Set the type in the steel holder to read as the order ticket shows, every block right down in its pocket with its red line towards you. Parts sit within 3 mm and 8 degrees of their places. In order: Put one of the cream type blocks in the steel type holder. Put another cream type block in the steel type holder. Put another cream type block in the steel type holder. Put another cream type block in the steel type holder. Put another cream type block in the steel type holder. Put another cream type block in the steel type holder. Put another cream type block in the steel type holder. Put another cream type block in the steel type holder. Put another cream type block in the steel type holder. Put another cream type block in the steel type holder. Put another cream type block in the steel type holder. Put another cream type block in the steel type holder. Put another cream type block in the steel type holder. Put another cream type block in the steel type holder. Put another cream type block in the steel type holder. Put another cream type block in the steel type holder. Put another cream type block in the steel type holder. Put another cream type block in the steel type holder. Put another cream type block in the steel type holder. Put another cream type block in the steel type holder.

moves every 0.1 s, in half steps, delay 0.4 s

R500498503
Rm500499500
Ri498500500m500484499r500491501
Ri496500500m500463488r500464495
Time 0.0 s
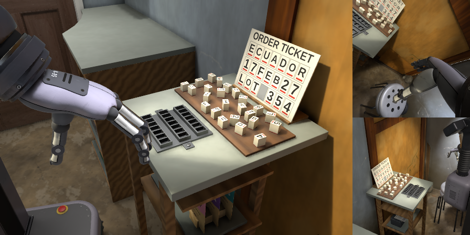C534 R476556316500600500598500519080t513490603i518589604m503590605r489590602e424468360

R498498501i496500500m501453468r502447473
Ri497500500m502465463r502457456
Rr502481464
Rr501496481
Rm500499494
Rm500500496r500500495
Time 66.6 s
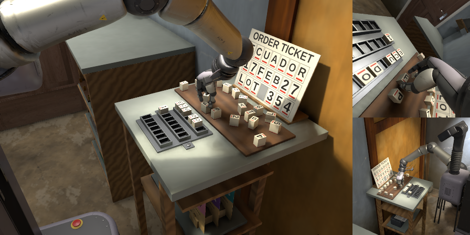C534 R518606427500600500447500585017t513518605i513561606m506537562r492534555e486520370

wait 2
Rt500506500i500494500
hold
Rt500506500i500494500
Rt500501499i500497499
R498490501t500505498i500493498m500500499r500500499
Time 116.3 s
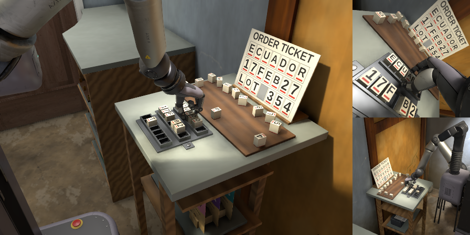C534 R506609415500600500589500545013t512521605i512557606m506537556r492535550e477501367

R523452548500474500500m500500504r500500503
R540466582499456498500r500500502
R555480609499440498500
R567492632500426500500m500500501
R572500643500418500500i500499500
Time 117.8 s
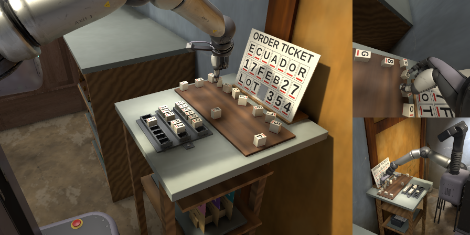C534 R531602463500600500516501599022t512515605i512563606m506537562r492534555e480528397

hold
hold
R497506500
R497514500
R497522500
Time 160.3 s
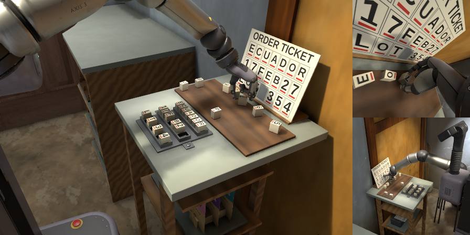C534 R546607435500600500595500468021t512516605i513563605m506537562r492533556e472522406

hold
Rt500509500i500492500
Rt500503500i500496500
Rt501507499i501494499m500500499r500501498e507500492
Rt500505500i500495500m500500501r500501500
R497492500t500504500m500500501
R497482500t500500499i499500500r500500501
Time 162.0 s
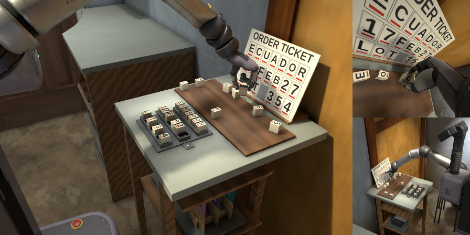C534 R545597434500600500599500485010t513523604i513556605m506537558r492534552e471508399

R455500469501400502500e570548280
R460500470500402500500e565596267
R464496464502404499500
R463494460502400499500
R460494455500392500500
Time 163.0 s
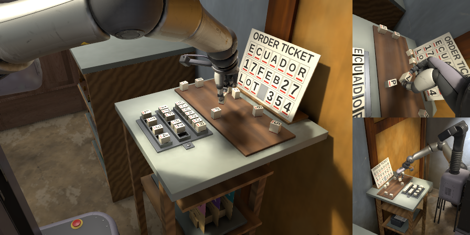C534 R527597420500600499528501596010t513523604i513556605m506537556r492534550e483526340

R445498459501368502500t499505500r500501500e514520537
R447498457498368501500e515516541
R447500457498370501500e513502542
R447504457498370501500e511498539
R447508457498370501500e507496530
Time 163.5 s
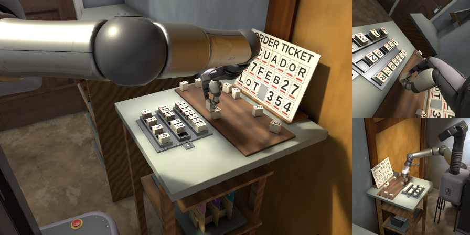C534 R517597410501600500443501582010t513523604i513556605m506537556r492534550e485535341

R449510461498376501500
R454512464497386500500
R462510471497408500500
R472508478498436501500
R483504487500462500500
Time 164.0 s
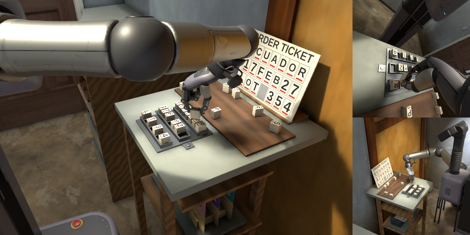C534 R507597401500600501400500508011t511523605i513556605m506537556r492535550e487536347

R491502494
R494500499500492500500
Rt501506499
hold
hold
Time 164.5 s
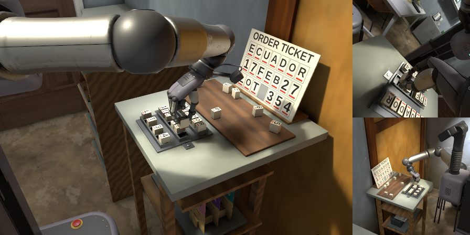C534 R501599396500600500410500457011t511523605i513556605m506537556r492535550e487534348

hold
hold
R500500503
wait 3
R498502501499502498500
R498508501
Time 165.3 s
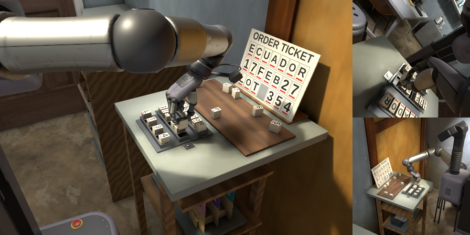C534 R501600396500600500411500455010t512523605i513556605m506537556r492535550e487534348

R497516502499504498500
R497524502
R498530501
R498532501
R498530501
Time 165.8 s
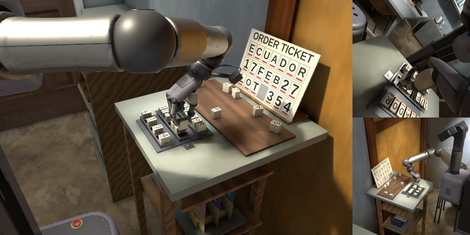C534 R501601396500600500410500456010t512523605i513556605m506537556r492535550e487535349

R498524501
R498518501
R498512501
hold
R498504501
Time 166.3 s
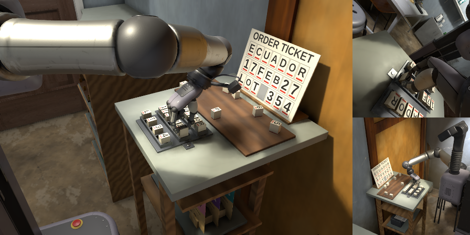C534 R501607396500600499410500457010t512523605i513556605m506537556r492535550e488537350

hold
hold
R498498501
hold
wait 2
R498502501t502505499i501496499
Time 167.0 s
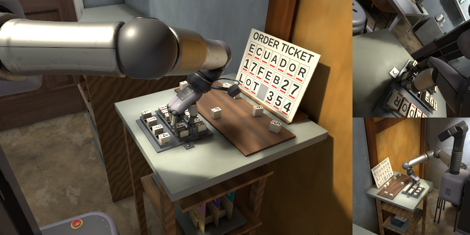C534 R501608396500600500410500457010t512523605i513556605m506537556r492535550e488538350

Rt501502499i501498499
R498504501t500499500i500501500
R498502501t500498500i500502500
R498494501t500497500i500503500
R497480502t500496500i500504500
R498464504500502500500t500496500i500503500m500500501r500500501
R502450506503506500500i500501500m500500504r500499503
R514448519504520502500t501499500m500500505r500499504
R529452536507538502500t501500500m500500504r500499504
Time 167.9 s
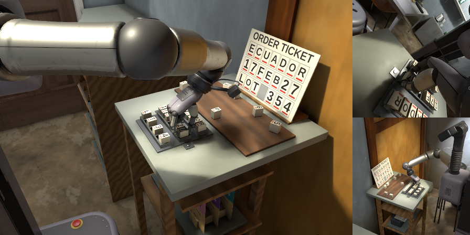C534 R501608396500600500410500457014t512520605i513558605m506537556r492535550e488537350

R552468564512564503500m500500503
R570480585517586503500
R584492602521604502500e507532540
R593496610523614498500r500500501
R597500615524618492500
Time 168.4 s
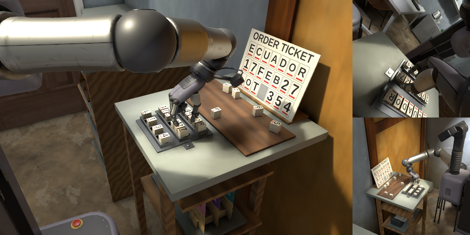C534 R504600400499600502405500468018t512517605i513560605m506537561r492534554e488534351

R596502618523622488500
R595508619522622486500
R595510619520620483500
R587514609517610483500
R576514598514598482500
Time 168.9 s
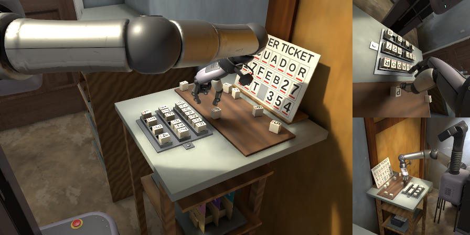C534 R521599420507599514408501538018t512517605i513560605m506537562r492534556e489539359

R557512575509574486500
R536506553506550488500
R518502529
hold
hold
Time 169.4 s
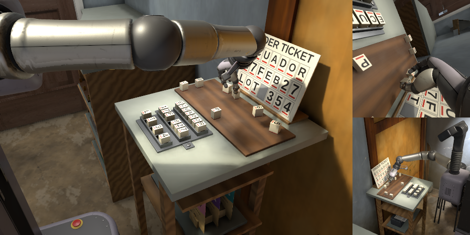C534 R539601442528595512460500591018t513517605i513560605m506537562r492534556e489540366

hold
hold
R498502501
R498506501
R497512500500502500500
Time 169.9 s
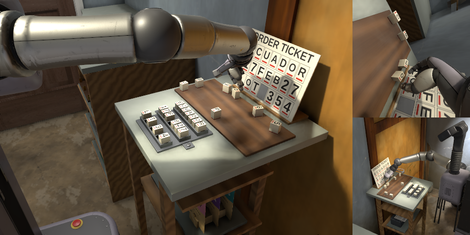C534 R543602447533594509475500597018t513517605i513560605m506537562r492534556e489539369

R497514500
R496514501
R497514500
R498514501
R498514501
R497512502
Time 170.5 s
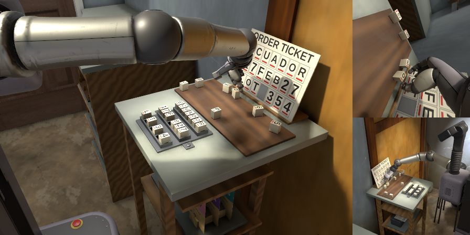C534 R543604446533594509476500597018t513517605i513560605m506537562r492534556e489540369

R497508502
R498504501
hold
hold
hold
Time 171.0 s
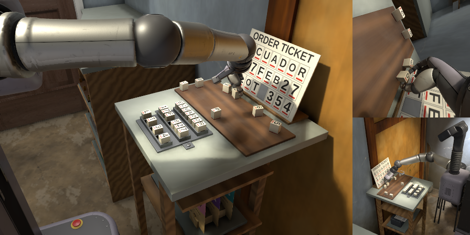C534 R543607447533594508476500597018t513517605i513560605m506537562r492534556e489542370

hold
R496498501e501488504
hold
hold
Re497468522
R498498501e495454534
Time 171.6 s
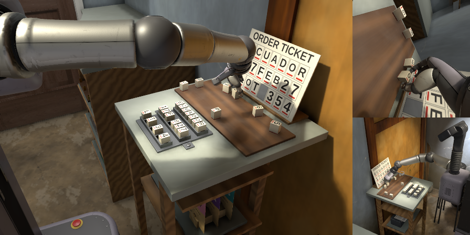C534 R543608446533594509476500597018t513517605i513560605m506537562r492534556e489542370

Rt500501500e492450536
Re492460536
Re491468531
Rt500505499i500498500e490472530
Rt500506500i500491501
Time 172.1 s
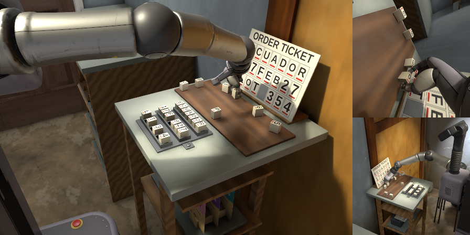C534 R543608447533594509475500597018t513518605i513560605m506537562r492534556e488536374

Ri500491500
Rt500504500i500494500
Rt500504499i500496499r500500499
R498492501t501507498i501494498m500500498r500500497
R498482501m500500497
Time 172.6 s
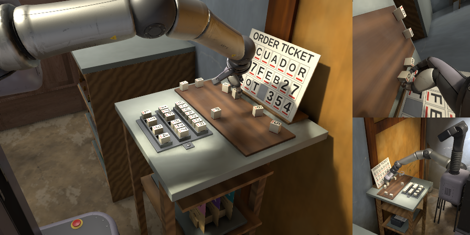C534 R543608447533594508476500597011t513522605i513556606m506537562r492534556e487531379

R497466500t500508498i501492498
R494452499m500500497r500500498
R482446493500508500500
R465446486500520500500
R433458472500538500500m500500498r500501498
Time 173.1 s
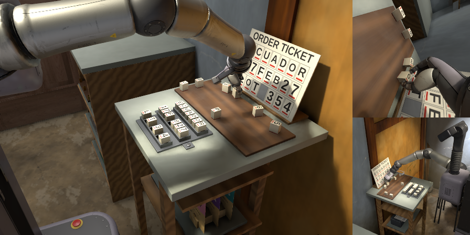C534 R543606447533594508476500597010t513523604i513555606m506537560r492534553e487529379

R402472458500556500500
R373486442500572500500
R352494430500586500500e426374500
R339500422500594500500e420390519
R336504414498598501500e419408535
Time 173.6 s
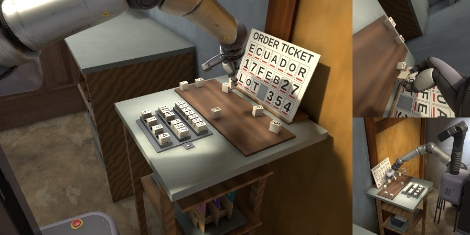C534 R535597443534594503492500600010t512523604i512555606m506537556r492535550e483513374

R336510412497598502500e424430548
R339514412497596502500
R349516419497590500500
R365516428497580500500
R395514445497562500500
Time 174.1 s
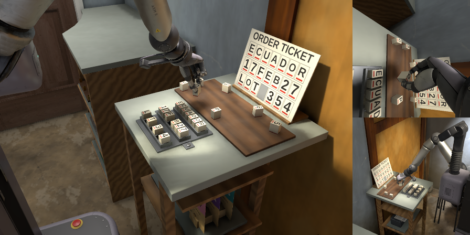C534 R505596428529594484552499586010t512523604i512555606m506537556r492535550e468492376

R428510463498542501500
R459506481498524501500
hold
hold
hold
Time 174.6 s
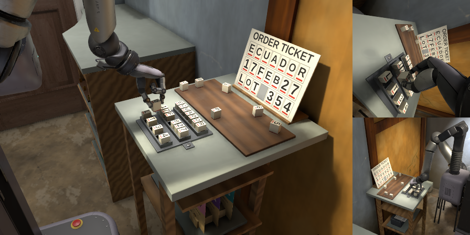C534 R481599414517594471587499549010t512523604i512555606m506537556r492535550e460488387

R498500501
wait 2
R500504500
R501512502
R501522502
R498528501500498500500
R498532501
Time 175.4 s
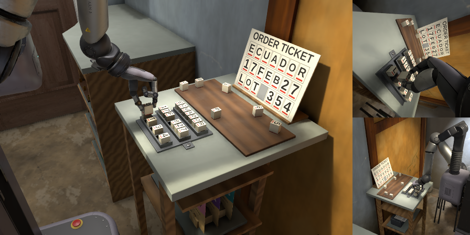C534 R478599413515594469590500544010t512523604i512555606m506537556r492535550e459488388

R498532501
R500530500
R500524500
R500518500
R500512500
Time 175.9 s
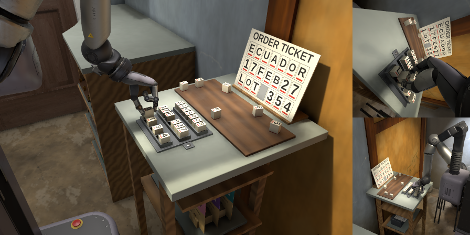C534 R478604413516594469589500545010t512523604i512555606m506537556r492535550e462493392

hold
hold
hold
R500500500
Rt502507499
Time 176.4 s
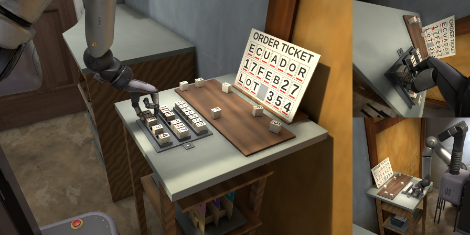C534 R478608413516594470589500545010t512523604i512555606m506537556r492535550e464496394

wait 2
R498502501t501505499i501495499
R498502501500502500500t500502500i500498500
Rt500499500i500501500
R497502500500500500500t500498500i500502500
R497494500t500497500i500503500
R498482501t500496500i500505500
R500466503500498500500t500495500i500507500m500500502r500499503
R504454505498494501500t501496500m500500505r500499504
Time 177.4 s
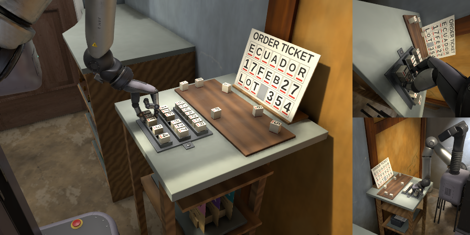C534 R478608413516594469589500545012t512521605i512556606m506537556r492535550e464496394

R521452515497480500500i500502500m499500505r500499504
R541456532497462500500r500500503
R572470554498434497500m500500502
R596482574496410495500m500500501
R617492585495390494500m500500501
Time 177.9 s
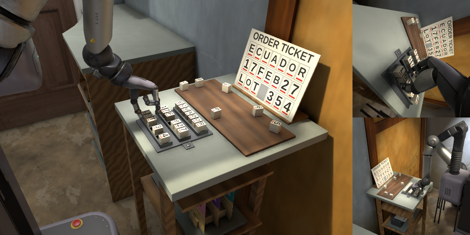C534 R479604413516594470588500547021t512516605i512564606m506537559r492534553e461491390

R626496591496380491500
R633500591496374488500
R635504590498372487500
R635510582498378487500
R633514576499384488500e594672436
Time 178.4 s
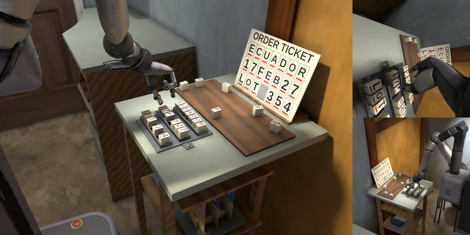C534 R495599426531593480554500584022t513515605i512563606m505536562r492534555e466491381

R623516564502398489500
R608516553503412490500
R589516544504426495500
R565512534504444495500
R540508525503462498500
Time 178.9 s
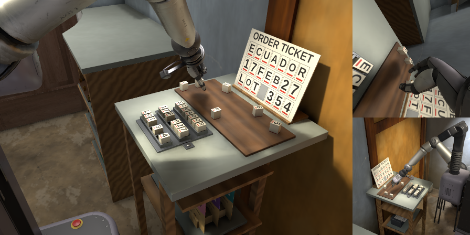C534 R521600446541590512472500596022t513515605i512563606m505536562r492534555e485518367

R521504515503478498500
R508500507502490499500
hold
hold
hold
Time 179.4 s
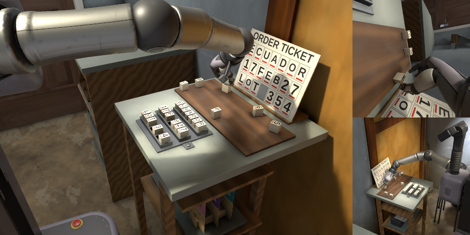C534 R536603455535589531433500575022t513515605i512563606m505536562r492534555e488539378

hold
R497506500
R496514501
R496522501
R497524502
R497522502
